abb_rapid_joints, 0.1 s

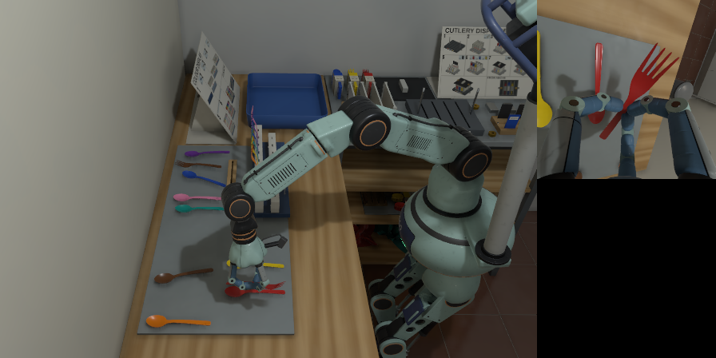R joints -21 51 65 17 63 -58, 548 298 937, -17 26 -95, 34 92 19, 6, tips 0 -14 133, 7 6 129, -7 6 130. Torso joints 303. Base. Camera 530 1086 1973, -1 -76 -65, -100 0 2
MoveAbsJ [-21.3,51.3,64.7,17.1,63.2,-58.1], vmax, fine, tool0;
g_MoveTo 5.5;
Set_thumb [0.0,-13.6,132.6];
Set_index [6.7,6.0,129.3];
Set_middle [-7.4,6.3,130.0];
Set_torso [302.9];
Set_base [0.0,0.0,0.0];

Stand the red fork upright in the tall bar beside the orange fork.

MoveAbsJ [-12.6,47.4,73.1,33.5,63.1,-60.6], vmax, fine, tool0;
g_MoveTo 0.0;
Set_thumb [0.0,-7.5,128.6];
Set_index [4.4,2.6,127.3];
Set_middle [-4.5,2.3,127.7];
Set_base [0.0,0.2,0.0];
